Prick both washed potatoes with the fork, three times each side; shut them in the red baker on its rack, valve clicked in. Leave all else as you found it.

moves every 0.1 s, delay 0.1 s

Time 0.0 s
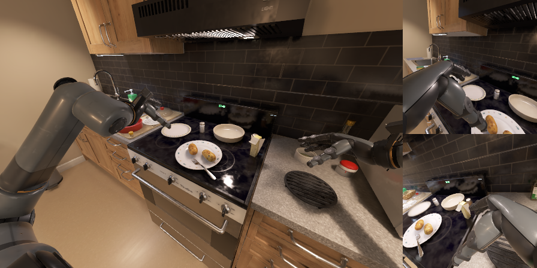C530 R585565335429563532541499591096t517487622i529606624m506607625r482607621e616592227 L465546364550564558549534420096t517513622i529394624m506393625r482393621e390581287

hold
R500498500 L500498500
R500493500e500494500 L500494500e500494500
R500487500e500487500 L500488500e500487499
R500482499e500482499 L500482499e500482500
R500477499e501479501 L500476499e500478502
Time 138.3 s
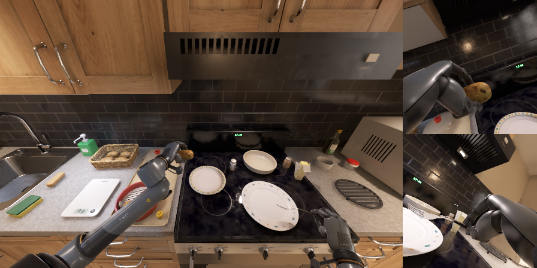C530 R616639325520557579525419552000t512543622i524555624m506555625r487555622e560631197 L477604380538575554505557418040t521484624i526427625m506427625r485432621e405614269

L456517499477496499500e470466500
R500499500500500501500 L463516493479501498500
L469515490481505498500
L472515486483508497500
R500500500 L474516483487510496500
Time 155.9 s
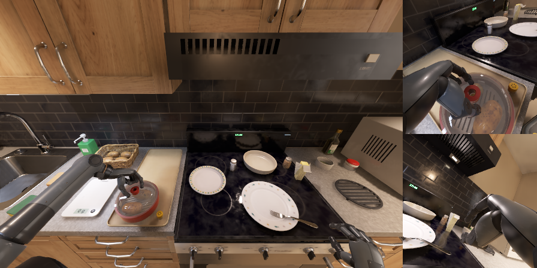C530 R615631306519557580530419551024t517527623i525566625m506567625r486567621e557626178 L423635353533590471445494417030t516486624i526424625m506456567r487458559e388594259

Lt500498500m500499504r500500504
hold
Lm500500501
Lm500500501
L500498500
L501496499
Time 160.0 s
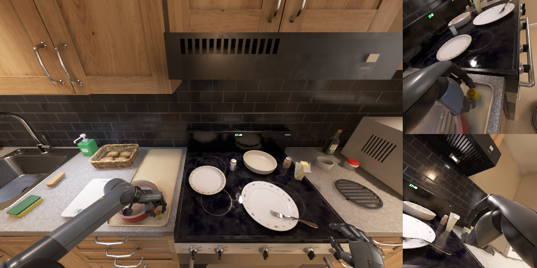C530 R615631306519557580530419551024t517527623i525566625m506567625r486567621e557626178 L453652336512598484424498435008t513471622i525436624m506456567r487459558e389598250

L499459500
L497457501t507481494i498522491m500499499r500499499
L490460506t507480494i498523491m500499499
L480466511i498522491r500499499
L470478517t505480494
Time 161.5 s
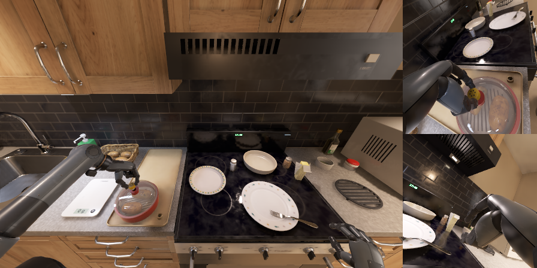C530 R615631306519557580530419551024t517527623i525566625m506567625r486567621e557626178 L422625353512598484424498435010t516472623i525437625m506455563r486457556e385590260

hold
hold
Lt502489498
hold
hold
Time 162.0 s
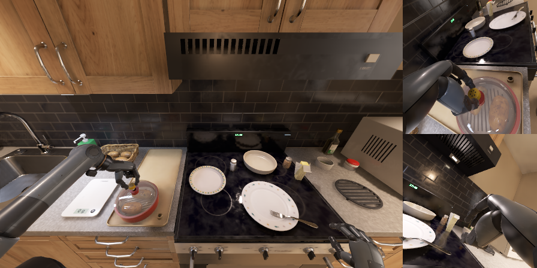C530 R615631306519557580530419551024t517527623i525566625m506567625r486567621e557626178 L422625353511598484424498435012t518474623i525436625m506455563r486457556e385590260

hold
L501501501
L501502502
L501502502
L502503502
L501504501
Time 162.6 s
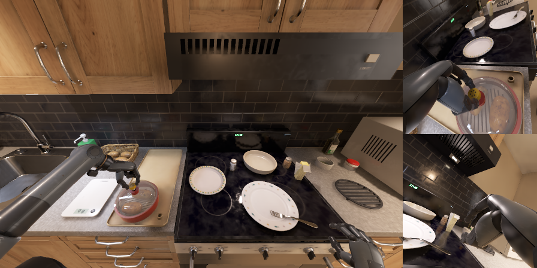C530 R615631306519557580530419551024t517527623i525566625m506567625r486567621e557626178 L422626354511598484424498435011t518474624i525436625m506455563r486457556e385590261

L500505500
L500507499
L500509500t501487496i499512496
L500511500t502485495i499514495
L500512500t502482494i499517494
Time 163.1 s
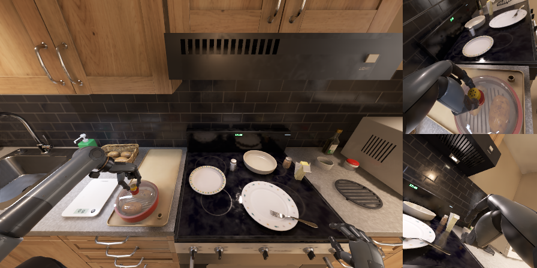C530 R615631306519557580530419551024t517527623i525566625m506567625r486567621e557626178 L423628354511598484424498435011t518474624i525437625m506455563r486457556e386591261

L500512500t503477493i498521492
L500513500t504473491i498525490
L499513499t505469489i498528487
Lt504470489i498529486
Lt504473491i498527487
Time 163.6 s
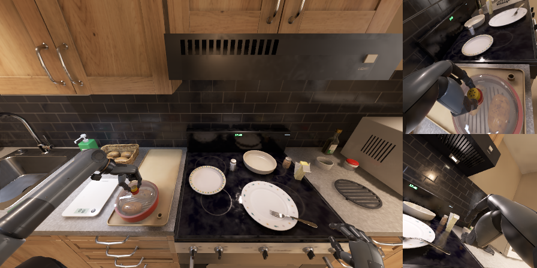C529 R614631306519557580530419550024t517527623i525566625m506567625r486567621e557626179 L423630355511598484424499435010t516473623i525437624m506455563r486457556e386591262

Lt504474491i498526488
hold
Li498525489
L499509501t503481494i499519492
L499506500t501493499i500507498
L499502500t500501500i500499500
L500501500t500501500i500499500
L500501500t500501500i500498500
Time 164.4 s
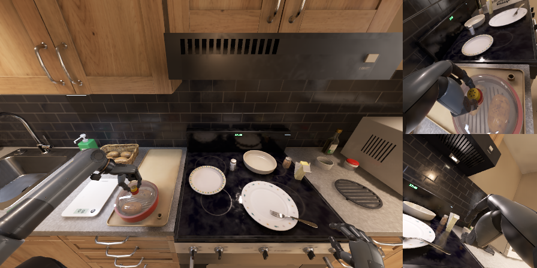C530 R615631306519557580530419551024t517527623i525566625m506567625r486567621e557626178 L423630354511598484424498435013t515475623i525436625m506455563r486457556e386591261

Lt500502500i500498500
L500498500t501505500i501493500m500500502r500501502
L500492500t501511500i501487500m500501505r500501505
L500484500t501508500i501489500m500502507r500503506
L498474500m500501508r500502506
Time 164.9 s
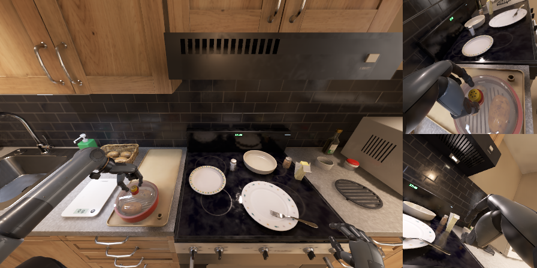C530 R615631306519557580530419551024t517527623i525566625m506567625r486567621e557626178 L423628354511598484424498435025t516482623i526426625m506456567r487458559e386591260

L493466500t500501500m500500506r500501505
L483464500t500500501r500500504
L473466500m500500502
L468468501m500500501
L468472501
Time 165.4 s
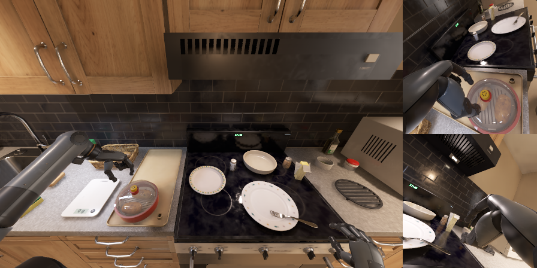C530 R615631306519557580530419551024t517527623i525566625m506567625r486567621e557626178 L414610354511598484424498435029t516485624i526422625m506456574r487460566e384587262

L478481500
L488490500
L496496500
L499499500
hold
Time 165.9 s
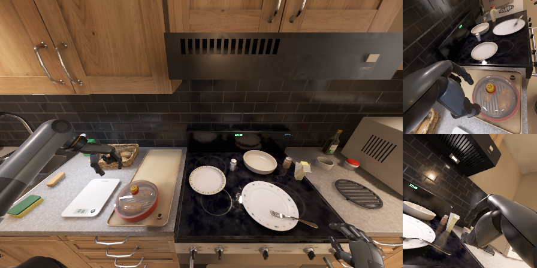C530 R615631306519557580530419551024t517527623i525566625m506567625r486567621e557626178 L406603354511598484424498435029t516485624i526422625m506456575r487460566e383583265

hold
hold
hold
hold
hold
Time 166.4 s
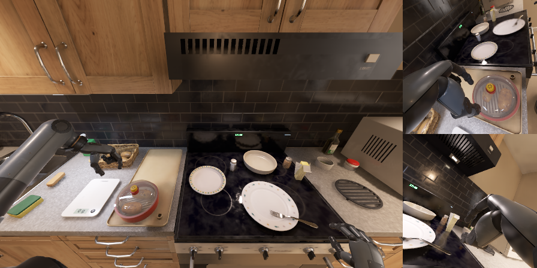C530 R615631306519557580530419551024t517527623i525566625m506567625r486567621e557626178 L406603354511598484424498435029t516485624i526422625m506456575r487460566e383583265

hold
hold
hold
hold
hold
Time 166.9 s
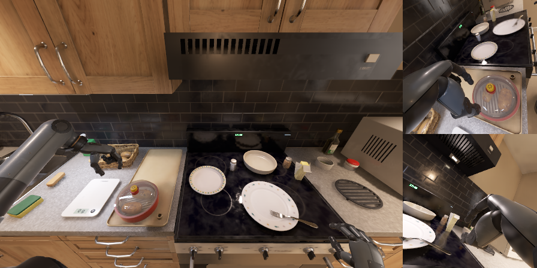C530 R615631306519557580530419551024t517527623i525566625m506567625r486567621e557626178 L406603354511598484424498435029t516485624i526422625m506456575r487460566e383583265

done
